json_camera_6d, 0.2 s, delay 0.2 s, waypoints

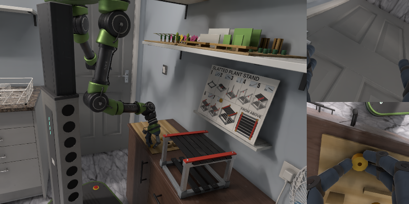R -5 274 1219, -8 95 32, -70 -28 65, 16, tips 0 -16 144, 12 16 146, -12 17 146. L -497 -315 1948, -6 68 73, -76 45 -47, 126, tips 0 75 145, 12 -74 147, -12 -74 147. Base. Camera 1471, 8 -94 -32
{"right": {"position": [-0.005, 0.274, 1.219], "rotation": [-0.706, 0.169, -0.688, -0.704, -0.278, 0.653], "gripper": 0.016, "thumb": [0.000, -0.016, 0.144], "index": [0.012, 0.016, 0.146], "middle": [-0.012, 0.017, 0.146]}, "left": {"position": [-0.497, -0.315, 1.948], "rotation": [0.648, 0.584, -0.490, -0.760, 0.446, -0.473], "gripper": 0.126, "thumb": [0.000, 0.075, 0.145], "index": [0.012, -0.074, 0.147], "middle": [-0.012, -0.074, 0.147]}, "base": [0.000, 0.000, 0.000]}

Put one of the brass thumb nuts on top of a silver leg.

{"right": {"position": [-0.004, 0.266, 1.217], "rotation": [-0.706, 0.169, -0.688, -0.704, -0.278, 0.653], "gripper": 0.001, "thumb": [0.000, -0.001, 0.138], "index": [0.012, 0.003, 0.141], "middle": [-0.012, 0.001, 0.140]}, "left": {"position": [-0.497, -0.315, 1.948], "rotation": [0.648, 0.584, -0.489, -0.760, 0.447, -0.472], "gripper": 0.126, "thumb": [0.000, 0.075, 0.145], "index": [0.012, -0.074, 0.147], "middle": [-0.012, -0.074, 0.147]}, "base": [0.000, 0.000, -0.001]}
